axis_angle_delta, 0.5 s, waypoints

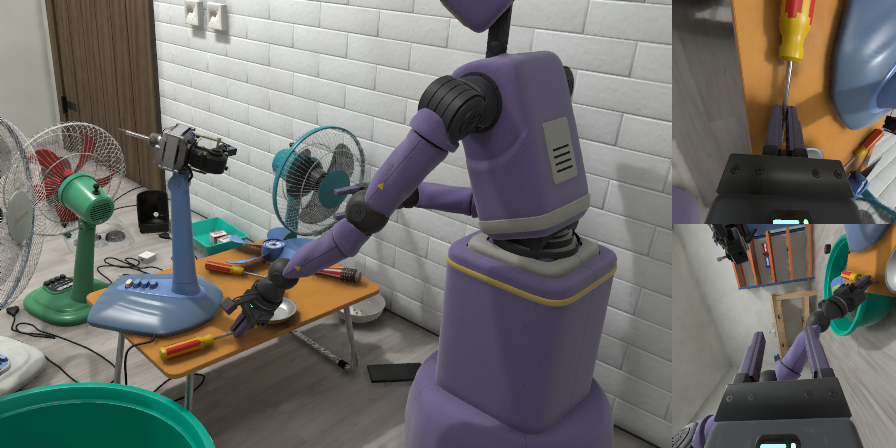R 397 141 523, 30 95 0, -1 0 -100, 45. L 435 395 292, 48 30 -82, 88 -16 45, 5. Camera -560 1122 1053, 65 -66 -39, -70 -71 3

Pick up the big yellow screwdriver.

right position: 4.4 -1.3 -0.1
left position: -1.2 -0.8 5.0; rotation: -0.96 0.26 -0.08 0.5; gripper: 0.0
